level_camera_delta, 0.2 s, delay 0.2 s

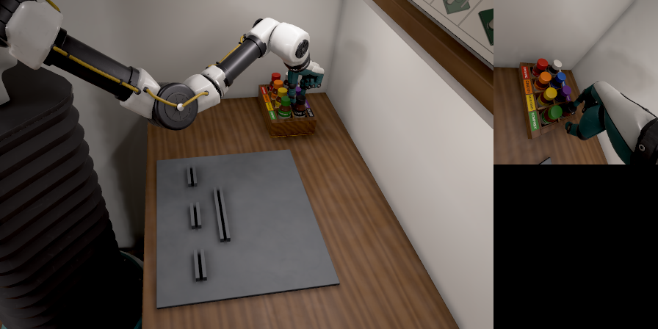R 162 603 959, 0 100 0, 59 0 81, 23, tips 15 20 124, 15 73 126, 6 43 72, -10 41 63, -22 40 57. Base. Camera 735, 2 67 74, 100 -3 0

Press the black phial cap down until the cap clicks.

R497511496499500502499t500500500i500500500m500500502r500500503l501499503
